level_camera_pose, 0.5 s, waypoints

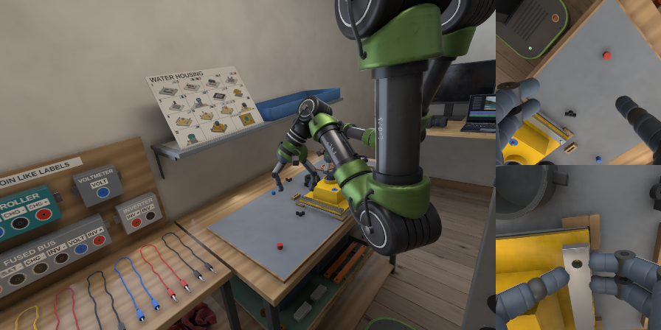R 350 525 1075, 4 100 -5, 75 0 66, 16, tips 0 -17 129, 12 16 130, -12 17 129. L 100 343 670, 0 100 0, -99 0 15, 76, tips 0 47 145, 12 -47 147, -12 -46 147. Base. Camera 586, -5 35 94, 99 16 0
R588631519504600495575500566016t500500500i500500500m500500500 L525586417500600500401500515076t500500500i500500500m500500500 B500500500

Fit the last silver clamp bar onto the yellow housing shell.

R588634519504600495575500566001t500517491i500482489m500483489 Li500501500
